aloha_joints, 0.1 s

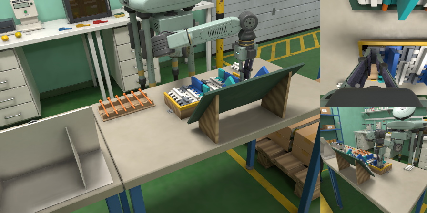R joints 43 110 -74 103 -67 101 -115, 673 100 932, 0 0 -100, 0 -100 0, 11. Torso joints 550. Base. Camera 1553 -634 1462, -81 29 -51, 39 91 -10
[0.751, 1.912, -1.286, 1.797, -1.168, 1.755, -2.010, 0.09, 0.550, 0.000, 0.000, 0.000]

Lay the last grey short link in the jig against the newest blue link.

[0.750, 1.903, -1.296, 1.803, -1.178, 1.748, -2.010, 0.00, 0.550, 0.000, 0.000, 0.000]
